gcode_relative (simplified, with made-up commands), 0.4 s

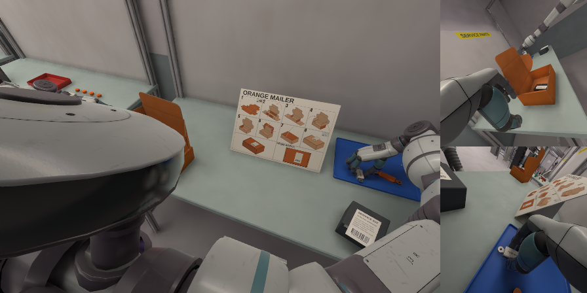R 814 -508 25, 0 0 -100, -6 100 0, 25, tips 21 33 154, 30 77 155, 6 79 155. L 583 622 165, 18 -38 -91, -39 82 -42, 44, tips 21 -25 153, 30 -90 154, 6 -90 154. Base. Camera 66 -197 772, 64 29 -71, 38 -92 -3

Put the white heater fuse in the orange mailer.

T1 G91 G1 X0.0 Y0.0 Z0.0 A0.0 B0.0 C0.0 S7.1
T1 M100 (thumb) 1.1 11.0 -3.2
T1 M100 (index) -0.4 -6.8 -2.9
T1 M100 (middle) 0.0 -2.5 -1.5
T2 G91 G1 X0.0 Y0.0 Z0.0 A0.0 B0.0 C0.0 S44.2
